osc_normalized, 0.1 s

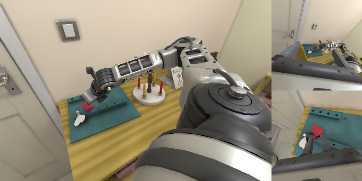R 492 -319 115, 64 -2 -77, -2 -100 0, 26. L 345 166 499, 45 -88 -17, -85 -48 20, 110. Base. Head -58 37. Camera 87 -73 486, 43 -68 -60, -84 -54 0

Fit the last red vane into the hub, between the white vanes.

[0.007, 0.009, -0.008, 0.000, 0.000, 0.000, 0.53, 0.000, 0.000, 0.000, 0.000, 0.000, 0.000, -1.00, 0.000, 0.000, 0.000, 0.000, 0.000]
